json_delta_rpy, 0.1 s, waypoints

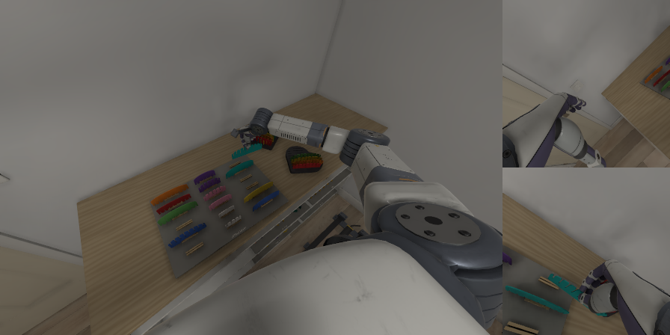R 655 -276 138, -1 -2 -100, 100 4 -1, 0, tips 16 41 124, 22 53 123, 5 53 124, -10 41 67, -21 38 63. L 357 513 489, 0 0 -100, -100 0 0, 96, tips 15 12 123, 21 -106 124, 4 -106 125, -13 -107 122, -28 -104 102. Base. Head -26 50. Camera 119 -34 687, 57 -28 -77, -44 -90 0

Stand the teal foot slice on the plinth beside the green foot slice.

{"right": {"position": {"x": -29.7, "y": -85.9, "z": -1.3}, "rotation": {"roll": -1.0, "pitch": 1.4, "yaw": -7.0}, "thumb": {"thumb_x": 0.3, "thumb_y": 12.0, "thumb_z": -4.1}, "index": {"index_x": -0.8, "index_y": -7.3, "index_z": -3.1}, "middle": {"middle_x": -0.2, "middle_y": -6.7, "middle_z": -3.6}, "ring": {"ring_x": -0.6, "ring_y": -0.7, "ring_z": -0.4}, "little": {"little_x": -0.4, "little_y": -0.2, "little_z": 0.3}}, "left": {"position": {"x": 0.2, "y": -0.5, "z": 0.2}, "rotation": {"roll": 0.1, "pitch": 0.0, "yaw": 0.0}}, "head": {"pan": 0.7, "tilt": 0.0}}
